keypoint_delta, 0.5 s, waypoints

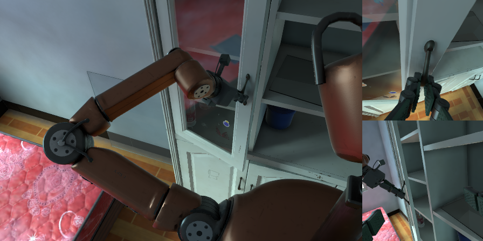R 432 649 502, -59 7 81, 80 -11 59, 138. L 131 757 697, 54 72 44, 62 2 -79, 9. Camera 2228, -6 78 63, 100 8 0

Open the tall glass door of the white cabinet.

R499500499501500500501499500 L367499444520500444544501438
